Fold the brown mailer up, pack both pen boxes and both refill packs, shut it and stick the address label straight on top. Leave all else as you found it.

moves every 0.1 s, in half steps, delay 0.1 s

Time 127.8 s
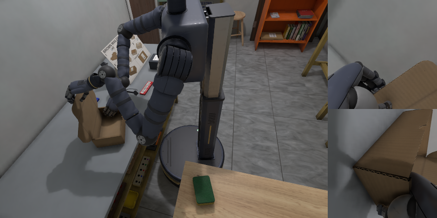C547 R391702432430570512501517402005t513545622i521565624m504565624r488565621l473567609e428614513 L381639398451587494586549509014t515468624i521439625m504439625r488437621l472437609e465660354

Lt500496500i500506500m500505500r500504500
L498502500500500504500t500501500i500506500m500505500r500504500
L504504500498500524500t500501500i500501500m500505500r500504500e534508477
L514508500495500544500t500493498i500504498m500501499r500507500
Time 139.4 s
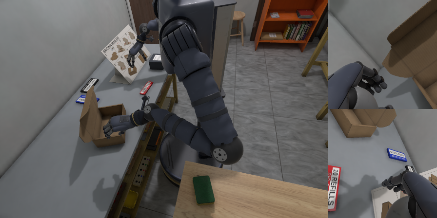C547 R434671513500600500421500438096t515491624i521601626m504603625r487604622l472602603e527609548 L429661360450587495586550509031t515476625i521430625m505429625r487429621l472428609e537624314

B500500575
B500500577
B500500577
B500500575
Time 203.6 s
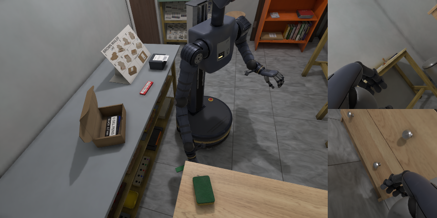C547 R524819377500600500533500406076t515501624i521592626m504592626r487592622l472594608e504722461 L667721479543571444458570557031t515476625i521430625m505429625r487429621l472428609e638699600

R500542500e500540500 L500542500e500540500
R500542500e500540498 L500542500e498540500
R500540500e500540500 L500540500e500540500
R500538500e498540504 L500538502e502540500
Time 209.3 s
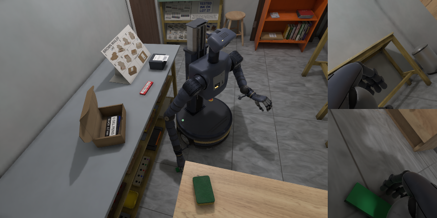C547 R501893421500600499531499405062t515509624i521586626m504585626r487585622l472586609e481773472 L667779479543571444458570557031t515476625i521430625m505429625r487429621l472428609e639758600

R500506500t500504500i500496500m500494500r500495500l500495500
Rt500504500i500496500m500494500r500495500l500495500
R498504500t500504500i500495500m500494500r500495500l500495500
R500504500t500504500i500495500m500494500r500495500l500495500
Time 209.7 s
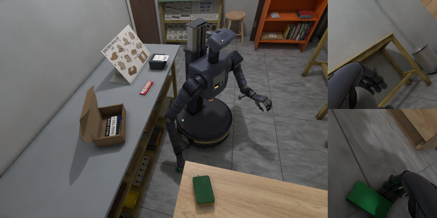C547 R501894421500600499531499405052t515513625i521581626m504579626r487579622l472580609e482773471 L667779479543571444458570557031t515476625i521430625m505429625r487429621l472428609e639758600

Rt500504500i500495500m500494500r500495500l500495500
Ri500494500m500494500r500495500l500495500
Rt500505500i500494500m500494500r500494500l500495500
Ri500494500m500494500r500494500l500495500
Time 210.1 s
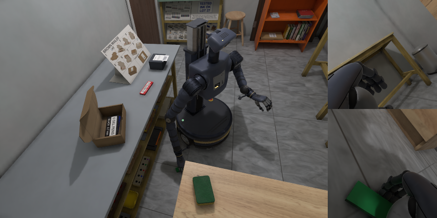C547 R501894421500600499531499405046t515514625i521575626m504574626r487573622l472574609e482773471 L667779479543571444458570557031t515476625i521430625m505429625r487429621l472428609e639758600

Rt500506500i500494500m500493500r500494500l500495500
Rt500506500i500494500m500493499r500494500l500495500
Rt500502499i500499499m500493499r500500499l500495500
Rt500504499i500497499m500498499r500498499l500496500
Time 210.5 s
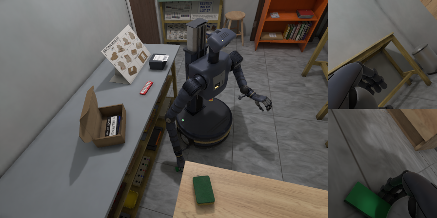C547 R501894421500600499531499405039t515515625i521569626m504568626r487567622l472567609e482773471 L667779479543571444458570557031t515476625i521430625m505429625r487429621l472428609e639758600

Rt500513498i500493498m500497499r500498499l500497500
Rt501522496i500489497m501495498
Rt501527495i499487497m501493498r501497499
R502494502
R506482498
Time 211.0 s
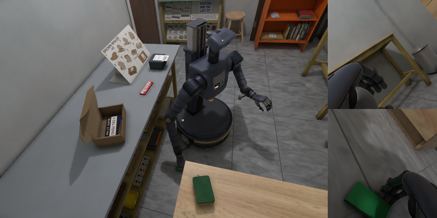C547 R501894421500600500531500405036t516517624i521568625m504568625r487567621l472564609e481773471 L667779479543571444458570557031t515476625i521430625m505429625r487429621l472428609e639758600

R512466486i500486496
R523452470
R537452449500496500500
R549458431500494500500
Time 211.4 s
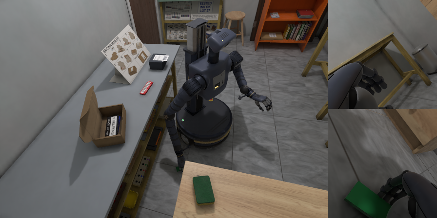C547 R505887417500600500532500405036t516517625i521568625m504568626r488567621l472564609e483774482 L667779479543571444458570557031t515476625i521430625m505429625r487429621l472428609e639758600

R556464421500494500500
R555466423500494500500
R556466421498494500500
R557464423498494500500
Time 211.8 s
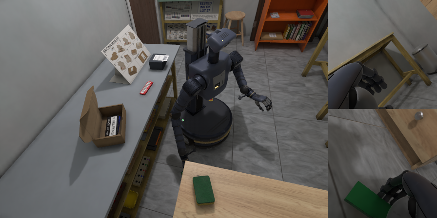C547 R515880402500600500536500407036t516517625i521568625m504568626r488567621l472564609e493779482 L667779479543571444458570557031t515476625i521430625m505429625r487429621l472428609e639758600

R563454431500492500500
R565444443500492500500e524508474
R565430465500492500500e502500490
R564420487500492500500e486496502
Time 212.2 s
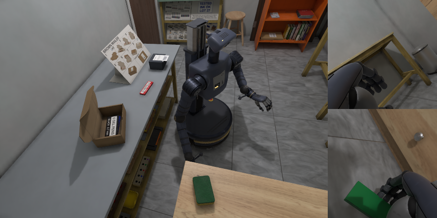C547 R528870387500600500541500409036t516517625i521568625m504568626r488567621l472564609e501782475 L667779479543571444458570557031t515476625i521430625m505429625r487429621l472428609e639758600

R560414505500492500500e484494516
R558410515500492500500e482494516
R560410523500490500500e480492512
R560410523500490500500e490496508
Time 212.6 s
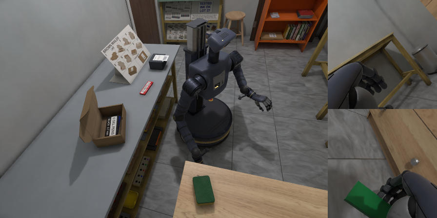C547 R543849388500600499547500412036t516517625i521568625m504568626r488567621l472564609e497780478 L667779479543571444458570557031t515476625i521430625m505429625r487429621l472428609e639758600

R558412521500492498500e504502506
R558410521502492498500e514506502
R558410521502492500500e502502486
R558410521500492500500e493498470 L500500500
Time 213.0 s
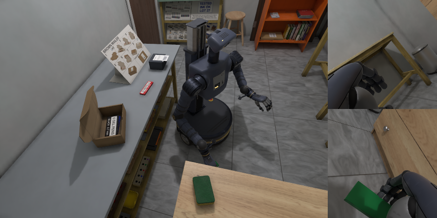C547 R554831392500600499552499415036t516517625i521568625m504568626r488567621l472564609e498781479 L667779479543571444458570557031t515476625i521430625m505429625r487429621l472428609e639759600

R556410521500490500500
R558410521500490500500
R560410521502492500500
R558410521502492500500
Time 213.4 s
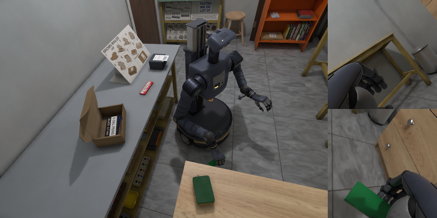C547 R568809397500600499558499419036t516517625i521568625m504568626r488567621l472564609e502782471 L667779479543571444458570557031t515476625i521430625m505429625r487429621l472428609e639759600

R558410519500492500500
R554416519500492500500
R534448513
R510482504
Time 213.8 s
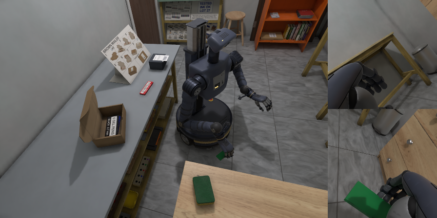C547 R580791401500600499562499422036t516517625i521568625m504568626r488567621l472564609e511783463 L667779479543571444458570557031t515476625i521430625m505429625r487429621l472428609e639759600

hold
hold
hold
R500498500 L500496500
R500490500e500490500 L500490500e500490500
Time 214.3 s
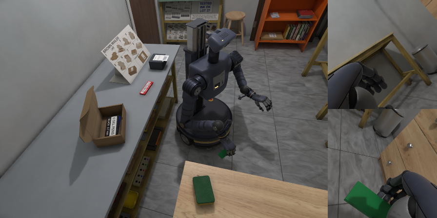C547 R580790402500600499563500422036t516517625i521568625m504568626r488567621l472564609e512783462 L667779479543571444458570557031t515476625i521430625m505429625r487429621l472428609e639759600

R500482500e500482500 L500484500e500482500
R500478500e500474502 L500478500e498476500
R500474500e500470502 L500472500e498470500
R500466500e500464500 L500466500e500464500
